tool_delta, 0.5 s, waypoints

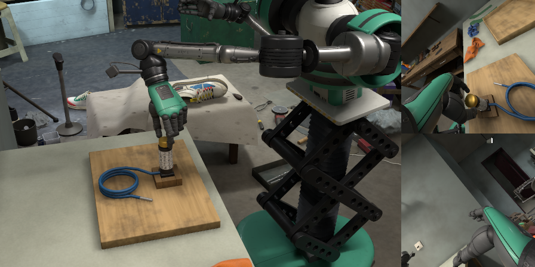R -15 490 1637, -45 0 -89, -84 -35 42, 96, tips 15 -12 123, 21 106 124, 4 106 125, -13 107 122, -28 104 102. L -88 628 1017, 0 100 1, -53 -1 85, 24, tips 15 -19 124, 15 -74 126, 7 -44 74, -10 -40 66, -22 -39 60. Base. Camera 1583, 0 52 86, 100 0 0

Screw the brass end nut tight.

R500500500500500500500 L498501500501500466501t500501500i500500500m499500500r499500500l500501499 B500500500
